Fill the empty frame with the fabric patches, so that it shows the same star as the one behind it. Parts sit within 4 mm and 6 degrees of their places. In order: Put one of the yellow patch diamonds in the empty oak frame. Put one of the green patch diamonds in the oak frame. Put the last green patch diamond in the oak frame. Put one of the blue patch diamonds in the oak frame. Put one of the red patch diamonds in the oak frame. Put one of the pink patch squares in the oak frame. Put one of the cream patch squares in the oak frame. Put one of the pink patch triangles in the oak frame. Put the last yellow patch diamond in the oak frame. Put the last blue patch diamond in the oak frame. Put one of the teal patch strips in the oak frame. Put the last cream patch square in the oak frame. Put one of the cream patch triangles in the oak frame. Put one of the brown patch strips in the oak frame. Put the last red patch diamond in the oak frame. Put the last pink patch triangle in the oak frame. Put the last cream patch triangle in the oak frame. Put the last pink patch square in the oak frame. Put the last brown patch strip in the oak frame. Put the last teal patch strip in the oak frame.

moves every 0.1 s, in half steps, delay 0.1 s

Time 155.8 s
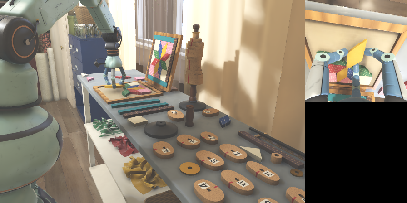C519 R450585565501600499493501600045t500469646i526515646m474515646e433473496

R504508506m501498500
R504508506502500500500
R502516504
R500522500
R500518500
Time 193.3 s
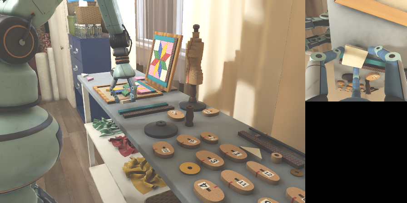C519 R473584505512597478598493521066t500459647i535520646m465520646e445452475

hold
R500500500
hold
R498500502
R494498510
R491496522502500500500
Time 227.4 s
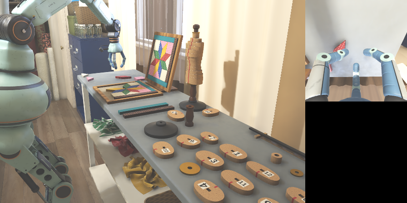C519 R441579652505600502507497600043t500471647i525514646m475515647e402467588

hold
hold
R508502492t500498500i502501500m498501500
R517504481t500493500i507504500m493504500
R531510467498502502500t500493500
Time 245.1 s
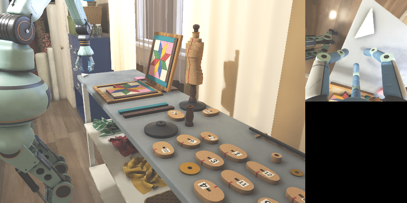C519 R394582642501600499591500541044t500470646i526515647m474515646e383452587

R464512557
R475510541
R487508524
R494504510
hold
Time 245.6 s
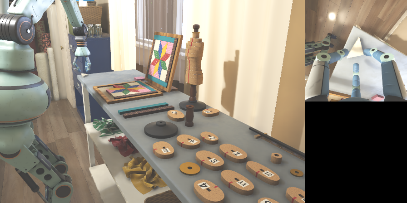C519 R387585654501600499591499541044t500470646i526515647m474515646e378460595

hold
hold
R502506500
R502516502
R500526502
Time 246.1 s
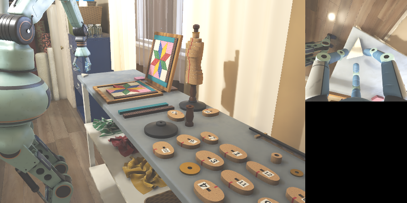C519 R387586655501600500591499541044t500470646i526515647m474515646e378460595

R500530502t500501500i499499500
R502524502t500502499i497498499m503498499
R502516502t500503500i497498500m503498500
Ri497498499m503498499
Rt500501500
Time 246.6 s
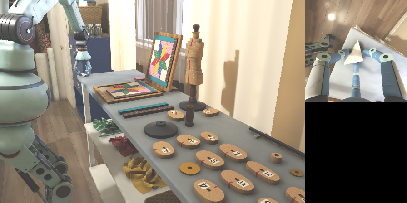C519 R387592655501600499591499541039t500472646i523513646m476514646e379464598

Rt500501500i498499500m501499500
Ri498499500m502499500
Ri500500501m499500500
Rt500502500i498499500m501499500
Rt500503501m502499501
Rt500501500i497499499m502499500
Rt500501499i498499499
Rt500503499i496498499m503498499
R500498500
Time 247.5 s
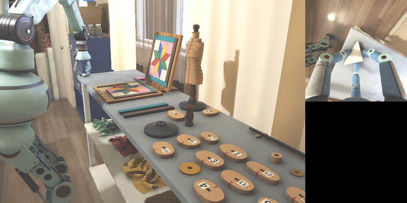C519 R387592655501600500591499541033t500475647i520512646m479512646e378464598

R500484500i497498500
R500472500
R500468498t500502499
R500474498
R500484500
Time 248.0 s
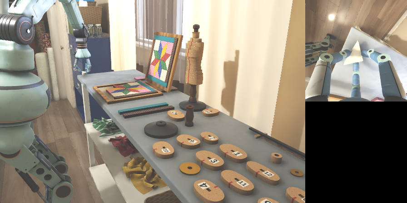C519 R387587655501600500591499541032t500476647i520512647m479512646e378461596

hold
hold
hold
R508496492
R519492479500502502500
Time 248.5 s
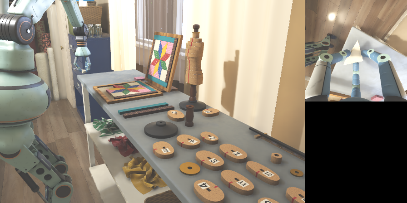C519 R387585655501600500591499541032t500476646i520512647m479512646e378460595

R539488463500510502500
R554488444500522500500
R569488427500540500500
R579490419500556500500
R583494417498564498500
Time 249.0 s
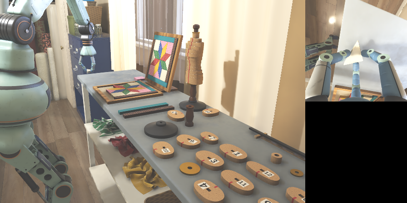C519 R401582640500600500598500519032t500476646i520512647m479512646e385454588

R583496415498566498500
R581498417500566500500
R583500415500564500500
R583502417498564498500i497497498
R581500417498564498500
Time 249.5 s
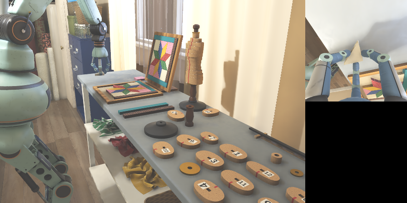C519 R424581617500600500591500458032t500476646i520512647m479512646e397448575

R583502417498564498500
R581506419500562498500
R575510421500558498500
R569514427498548500500
R558514442498530500500
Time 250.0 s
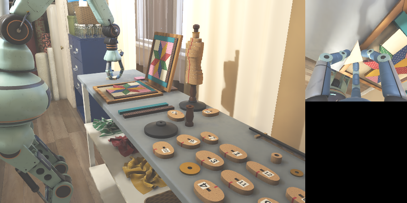C519 R446583594500600500552500414032t500475646i519511646m479512646e408448563

R544514456498514498500
R531512471500506498500
R517508481
R508504492
hold
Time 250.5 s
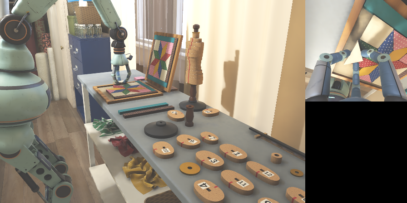C519 R455586585500600500542500409032t500475646i519511646m479512646e415451558

hold
hold
R502502498500498500500
R502504498500496500500
R502506500
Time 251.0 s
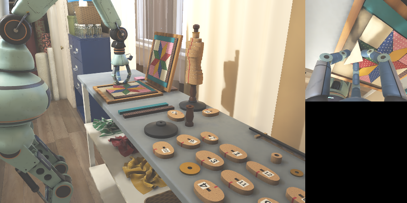C519 R455586585501600500543500410032t500475646i519511646m479512646e415451558

R502508500
hold
R500502498
hold
R500500498t500501499i498499499m502498499
R502500498t500501500i499500500m501499500
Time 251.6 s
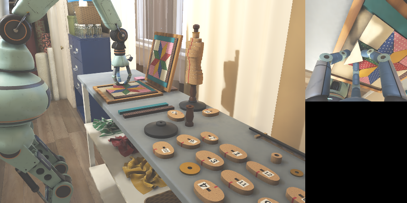C519 R456587584501600500544500410032t500475646i519511646m479512646e416452559

Rt500499500i501501500m499501500
Rt500497500i503502500m497502500
Rt500495500i504502500m496503500
Rt500496500i505502500
Rt500498500i504502500
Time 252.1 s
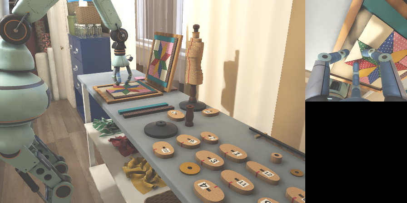C519 R456587584501600500544499410039t500471646i522513646m476513646e416452559

hold
Rm499501500
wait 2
R498490508
R497482524t500494500i505504500m495503500
R494478554500496500500t500483500i515509500m485509500
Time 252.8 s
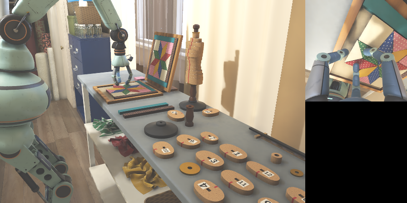C519 R456587585501600500544500410044t500470646i526514646m474515647e415451559

R493480584500492500500
R494484606500490500500
R498488620500486500500
R513494624500484500500t500498500
R530498617500484500500
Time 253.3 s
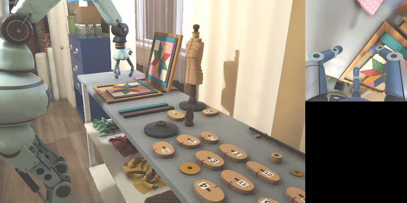C519 R455582609501600499551499414077t500454646i540523646m460523647e412455569

R557504590502484500500
R580510561502486500500
R583514527502490500500
R570516499502494500500
R550512490
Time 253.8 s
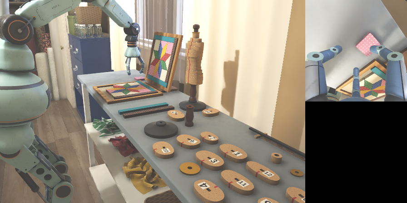C519 R471583630500600499562499421078t500453646i540523646m459524647e418474579

R532506491
R512502496
hold
hold
R502508500
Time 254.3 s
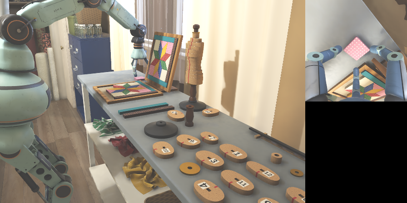C519 R478585628500600499563499422078t500453646i540523646m459524647e422479578

R502516500
R502526500
R500530500t500504500i497498500m503498500
R500526502t500503500
R502516502t500503500
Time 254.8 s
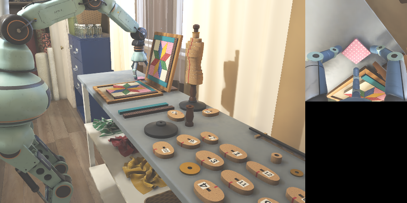C519 R478590628500600499563499422078t500453647i540523646m459524647e423482579

Rt500502500i497498500m503498500
Rt500501500i499500500m501500500
Rt500505500i496498500m504498500
Rt500503500
Rt500504500
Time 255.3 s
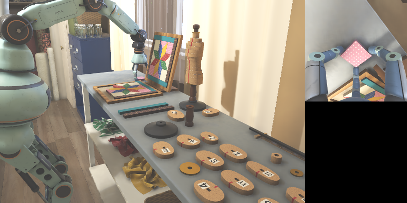C519 R479592628501600499563499422070t500457647i537521646m463522647e423484579

Rt500501500
R500498500
R500484500m503498499
R500472500
R500468500500498500500
R500472500m502499500
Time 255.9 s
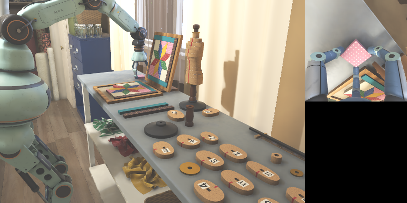C519 R479588628501600500563499422066t500459647i535520647m465521646e422482579

R500484500
hold
R500500500
hold
R498498500
R490492498
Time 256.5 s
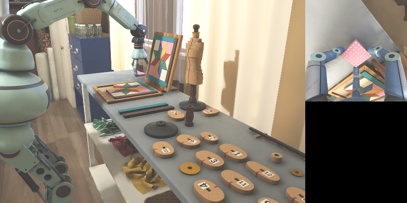C519 R478585628501600499563499423066t500459647i535520647m465521647e422479578

R478482493
R457466480
R437456466
R422458445t500502499
R419468425500498500500
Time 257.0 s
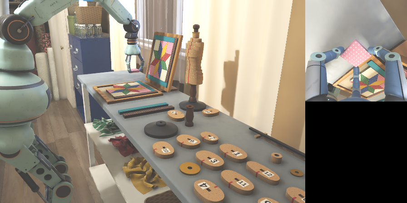C519 R467577623501600500563499423066t500459647i535520647m465521647e417466575

R423482409
R430496400498498502500t500501500
R438510396498498502500
R446520394498498502500
R456530398498498502500
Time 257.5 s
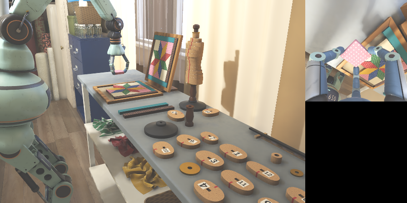C519 R448576597501600500565499424066t500459646i535520647m465521647e407446562

R467538405
R479538421
R488532438500498500500
R493524460m502498500
R495516476498500500500
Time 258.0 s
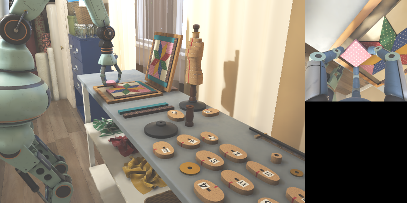C519 R440585575501600500566500425066t500459646i535520647m465521647e409443554

R500506488
R500502496
R500500500
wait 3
R500502500
R500506502
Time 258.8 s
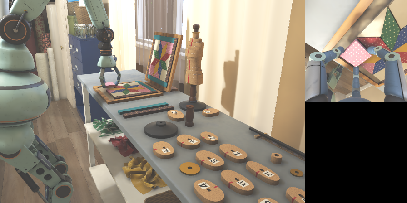C519 R440586573501600499566499425066t500459646i535520647m464520647e410444554

R500506502
R500506500
hold
R502502498
R504500500502500500500
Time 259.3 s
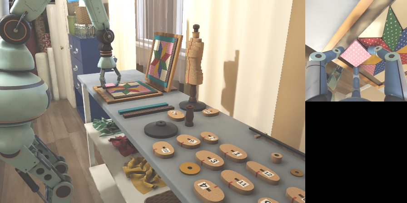C519 R440588573501600499566499425066t500459646i535520647m464520647e411445554

hold
Rt500501500i499500500m501500500
Rt500499500i501501500m499501500
Rt500496500i503502500m497502500
Rt500495500i504502500m496502500
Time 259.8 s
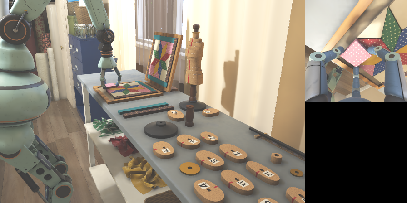C519 R440588573501600500566500425068t500458646i536521647m464521647e411445554

Ri504502500m496502500
hold
hold
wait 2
R502490494
R505478484t500506500i495497500m505497500
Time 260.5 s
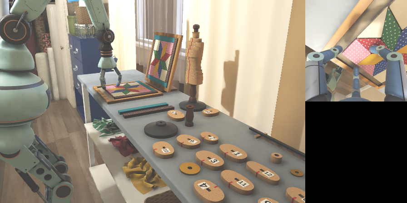C519 R440588573501600500566500425077t500454646i540523647m460523647e411445554

R516474457500502500500t500512500i490494500m510494500
R527476429500508500500t500512500i490494500m511494500
R535484407500518500500t500512500i489494500m511494500
R540490392498526500500t500502500i498499500m502499499
R542496390498532500500t500503500i496498499m504498499
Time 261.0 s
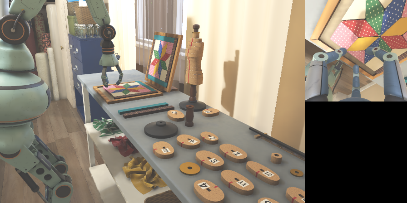C519 R446582558501600501561500420053t500466647i530517647m470517647e410441544

R544498388500534500500t500505500i496498500m505497500
R542500388500534500500t500505500m504498500
R542500390498534500500t500504500i496498500m504498500
R542502390498534500500t500502499i497498499m503498499
R544502390498536500500t500502499m503498499
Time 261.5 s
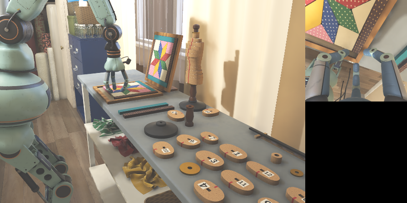C519 R457581527500600501533501406041t500472647i525514647m475515647e416442528

R544502386498536500500i498499499
R542504390498534498500t500501500i498499500
R540508396498530498500
R537512405498524500500
R531514419498516500500t500499501i501501501m499500501
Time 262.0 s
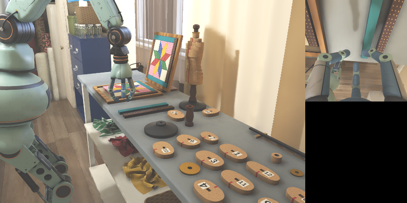C519 R469582497501600500501500400035t500474646i522513646m478513646e422448512

R524514437498510500500
R515512459
R509508476i501500500
R504504490
hold
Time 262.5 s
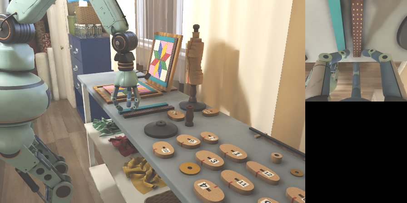C519 R475585481500600500492500400037t500473647i523513647m477513647e426454504

R500500500500500498500
hold
hold
R498506500
R496514498
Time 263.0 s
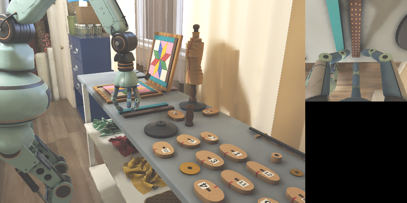C519 R475585481501600500492500400037t500473647i523513647m477513647e426454504

R496524498
R498532500500498500500t500501500i499500500m501500500
R500526500t500505498i495497498m506497498
R500514500t500501500i499500500m501500500
R500506500t500505499i494496498m506496498
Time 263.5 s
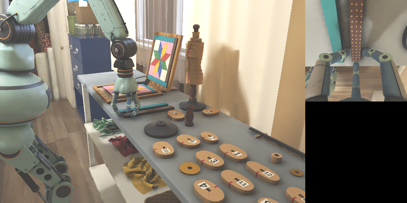C519 R474592481501600500493500400035t500475646i522513646m478513646e429457502

R500502500t500498501i502501501m499501501
Rt500499501i501500501
Rt500499500i501501500m499500500
Rt500506498i493496497m506496497
Rt500511496i487493494m513492494
Rt500501500i499500500m501500500
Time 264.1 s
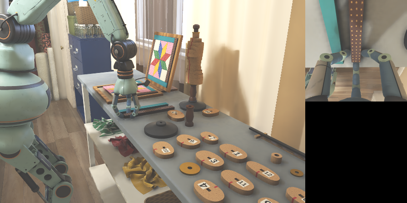C519 R474592481501600500493500400030t500477646i520511646m481511646e429458502

Rt500503499i496498499m504498499
Rt500508497i491495496m509495496
R500498500t500510496i488492494m512493494
R500490500t500511496i487492494m513493494
R500480500
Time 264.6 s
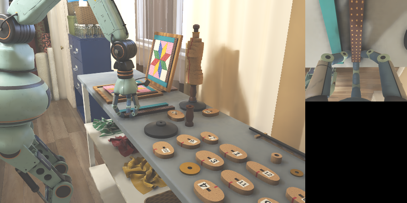C519 R474592481501600500493500400024t500479646i517510645m483510645e429458502

R500468500m512493494
R500460500t500511495i487492493
R500466500i487491493m512493494
R498480500
R500490500
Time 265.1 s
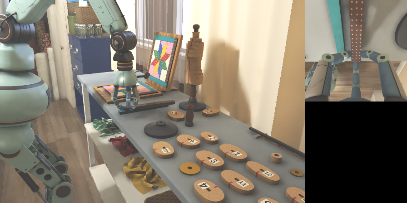C519 R474584481501600500493500400024t500480646i517510645m484509645e425453504

hold
hold
hold
R494498510
R487496524
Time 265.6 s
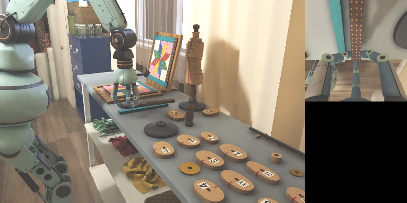C519 R474583481501600500493500400024t500480646i517510645m484509645e425452504

R478494549
R467494569
R455494590
R452496598
R450498604
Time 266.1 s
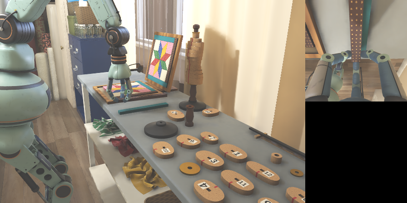C519 R465581499501600499493499400024t500480646i517510645m484509645e421446512

R448498604
R448498604
R450500604502498500500
R450500602
R450500604
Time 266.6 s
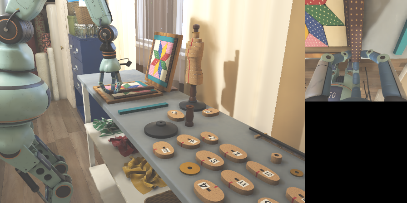C519 R451581528502600499494500400024t500480646i517510645m484509645e414440528

R450500604
R450500604502500500500
R450502602
R450506602
R454510598502498500500
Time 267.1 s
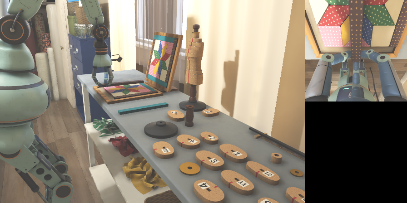C519 R437582556502600500494500400024t500480646i517510645m484509645e407438543

R457514590
R465516571
R472516557
R481512539
R491508522
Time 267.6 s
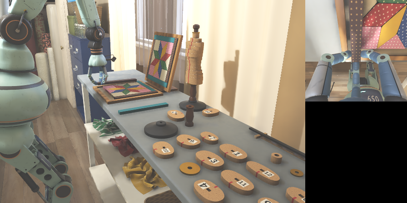C519 R427585577502600501495501400024t500480646i517510645m484509645e404441556

R496504510
R498502502
Ri487490492
hold
hold
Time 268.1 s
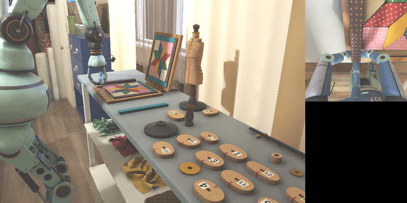C519 R426586579502600501495501400024t500480646i517510645m484509645e404442558

R500506500
R502512500498500502500
hold
R504502500498500502500
R504500500498500504500
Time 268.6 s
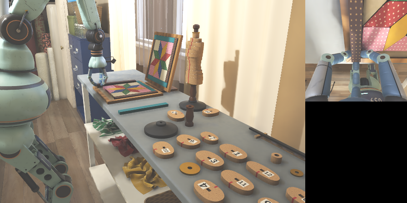C519 R427588579501600500495500400024t500479646i517510645m484509645e405443559

R502500500496502508500t500509496i490493495m508494496
Rt500503499i497497499m503498499
R500500502t500499500i501501500m499500500
Rt500497500i503502500m497501500
Rt500495500i504502500m496502500
